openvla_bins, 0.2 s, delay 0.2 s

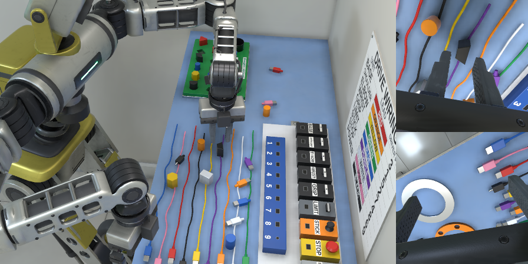R -119 233 942, 0 72 69, 36 -64 68, 110. L 59 14 1271, -1 72 70, 99 -7 8, 29. Base. Camera 1800, 0 -72 -69

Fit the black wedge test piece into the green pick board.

128 128 128 128 128 128 255 128 128 128 128 128 128 67 128 128 128
